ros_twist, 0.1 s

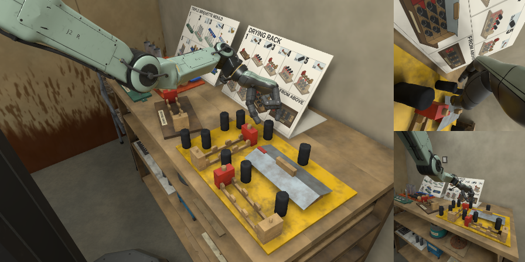R 669 235 91, 0 -71 -71, 100 0 0, 29, tips 19 23 148, 20 89 150, 8 52 90, -13 48 80. Base. Camera 388 -514 656, 4 79 -61, 99 -13 -9

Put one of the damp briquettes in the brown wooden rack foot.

twist: {linear: {x: 0.000, y: 0.006, z: -0.040}, angular: {x: 0.00, y: 0.00, z: 0.00}}
gripper: {position: 0.029}
thumb: {thumb_x: 0.000, thumb_y: 0.000, thumb_z: 0.000}
index: {index_x: 0.000, index_y: 0.000, index_z: 0.000}
middle: {middle_x: 0.000, middle_y: 0.000, middle_z: 0.000}
ring: {ring_x: 0.000, ring_y: 0.000, ring_z: 0.000}
cmd_vel: {linear: {x: 0.000, y: 0.000}, angular: {z: 0.00}}
